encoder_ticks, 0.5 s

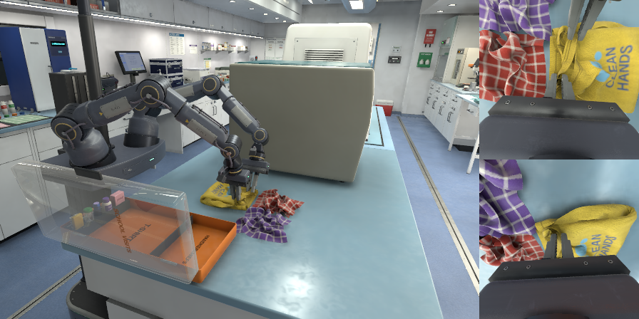R joints -20 74 -12 59 6 49 103, 601 17 45, 0 23 -97, -100 1 0, 9. L joints 6 71 3 57 7 53 -99, 627 111 40, 0 -47 -88, -100 0 0, 9. Torso joints 597. Base. Camera 998 -946 579, -35 87 -34, 93 38 2
1825,2895,1917,2714,2118,2609,3218,9,2112,2851,2078,2698,2126,2652,919,9,597,0,0,2048

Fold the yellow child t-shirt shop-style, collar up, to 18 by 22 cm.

1826,2897,1917,2712,2118,2610,3218,6,2112,2852,2078,2698,2126,2654,920,0,597,0,0,2048
